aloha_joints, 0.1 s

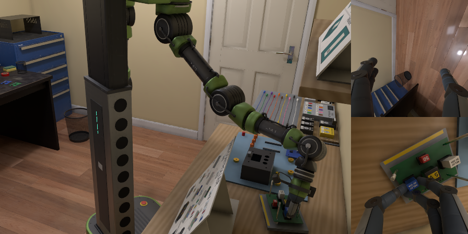R joints 84 48 39 -31 -81 -109, 109 -858 906, 9 16 -98, 89 44 15, 2, tips 0 -12 142, 12 22 147, -12 -7 140. L joints 81 -1 88 0 -83 -46, 217 647 767, 54 41 -74, -62 -40 -67, 126, tips 0 75 145, 12 -74 147, -12 -74 147. Torso joints 672. Base. Camera -724 -1295 1620, 56 72 -41, 80 -60 3
[1.406, -0.023, 1.530, 0.001, -1.449, -0.802, 1.00, 0.000, 0.075, 0.145, 0.012, -0.074, 0.147, -0.012, -0.074, 0.147, 1.461, 0.840, 0.679, -0.545, -1.419, -1.908, 0.02, 0.000, -0.012, 0.142, 0.012, 0.022, 0.147, -0.012, -0.007, 0.140, 0.672, 0.000, 0.000, 0.000]

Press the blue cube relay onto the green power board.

[1.406, -0.023, 1.529, 0.001, -1.449, -0.802, 1.00, 0.000, 0.075, 0.145, 0.012, -0.074, 0.147, -0.012, -0.074, 0.147, 1.461, 0.835, 0.685, -0.546, -1.418, -1.907, 0.06, 0.000, -0.015, 0.142, 0.012, 0.025, 0.147, -0.012, -0.003, 0.140, 0.672, 0.000, 0.000, 0.000]
